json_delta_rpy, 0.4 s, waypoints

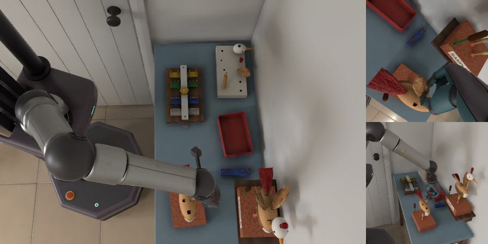R 563 -59 1014, -42 -28 -86, 79 36 -50, 3, tips 15 35 124, 16 61 125, 7 45 63, -10 43 56, -22 42 51. Base. Camera 569 -196 2178, -10 29 -95, 95 32 0

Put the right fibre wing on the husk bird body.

{"arm": {"position": {"x": 21.5, "y": 77.5, "z": 73.9}, "rotation": {"roll": 5.9, "pitch": 2.0, "yaw": -4.9}, "grip": 0.11, "thumb": {"thumb_x": 0.0, "thumb_y": -6.3, "thumb_z": 1.0}, "index": {"index_x": -0.2, "index_y": 3.2, "index_z": 1.0}, "middle": {"middle_x": 0.0, "middle_y": -1.4, "middle_z": 6.9}, "ring": {"ring_x": 0.1, "ring_y": -1.5, "ring_z": 8.3}, "little": {"little_x": 0.4, "little_y": -1.8, "little_z": 7.1}}, "base": {"forward": 0.1, "left": 0.1, "turn_left": 0.0}}
